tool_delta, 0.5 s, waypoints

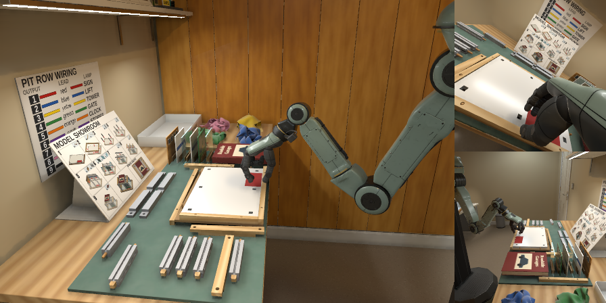R 93 497 1040, -4 100 -5, -97 -2 25, 29, tips 20 32 148, 31 80 150, 8 80 150, -14 49 79. Base. Camera 581, -1 36 93, 100 3 0

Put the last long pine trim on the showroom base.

R467573496504508538538t500480500i500521500m500521500r500500500
